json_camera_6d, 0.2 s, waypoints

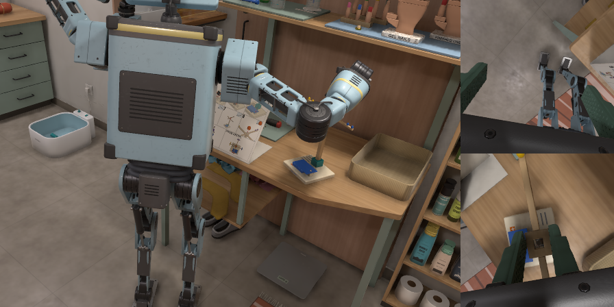R 379 -165 1522, -29 51 81, 88 -19 44, 27. L -441 -474 1719, -8 85 53, 99 12 -4, 110. Base. Camera 900, 8 -85 -53
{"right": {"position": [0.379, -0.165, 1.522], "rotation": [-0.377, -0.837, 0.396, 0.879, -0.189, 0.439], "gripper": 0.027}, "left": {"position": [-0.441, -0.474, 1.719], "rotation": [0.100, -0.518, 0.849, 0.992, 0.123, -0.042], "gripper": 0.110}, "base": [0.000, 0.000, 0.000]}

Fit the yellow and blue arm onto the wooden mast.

{"right": {"position": [0.377, -0.149, 1.533], "rotation": [-0.371, -0.839, 0.398, 0.883, -0.185, 0.432], "gripper": 0.020}, "left": {"position": [-0.441, -0.474, 1.718], "rotation": [0.100, -0.519, 0.849, 0.991, 0.124, -0.041], "gripper": 0.110}, "base": [0.000, 0.000, 0.000]}
